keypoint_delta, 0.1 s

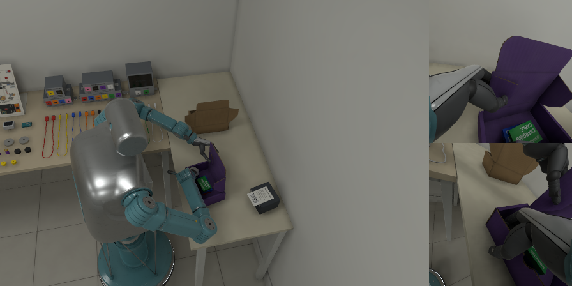R -39 1568 1009, -17 98 5, 56 5 83, 35, tips 15 22 125, 22 72 126, 4 71 125. L 71 1453 1063, 33 58 -74, -91 0 -40, 6, tips 16 -41 120, 21 -60 123, 4 -65 123. Base. Camera 2387, 5 78 63, 100 -6 0

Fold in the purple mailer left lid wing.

R502512500488497486502502508t500500500i499499500m500525504 L505501499496498498504498501t499504502i500502500m500500501 B500500500
